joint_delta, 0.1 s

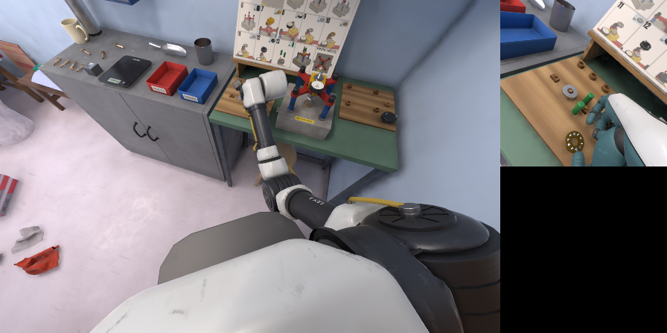R joints 33 -3 91 -6 -82 18, 603 -217 852, 4 13 -99, 96 -28 0, 27, tips 16 17 109, 16 74 107, 6 43 73, -9 40 65, -21 39 58. Torso joints 304. Base. Camera 88 -24 1384, 44 -16 -89, -30 -95 2

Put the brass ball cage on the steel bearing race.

R499502498502502501501t501500497i500502500m500500502r500500501l500500502 B500500500
